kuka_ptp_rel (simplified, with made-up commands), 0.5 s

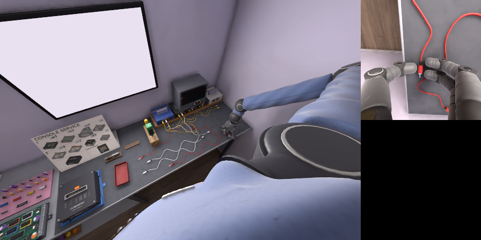R joints 71 84 -120 106 -46 -20 108, 409 -677 10, -1 -10 -100, 100 -1 -1, 16, tips 0 -20 158, 15 19 160, -15 19 160. Torso joints 940. Base. Head -29 52. Camera 120 -47 929, 54 -29 -79, -48 -88 0

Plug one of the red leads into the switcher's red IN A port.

PTP_REL {A1 -0.58, A2 -0.58, A3 -0.14, A4 -0.63, A5 0.77, A6 0.09, A7 -0.06}
GRIP(16.5)
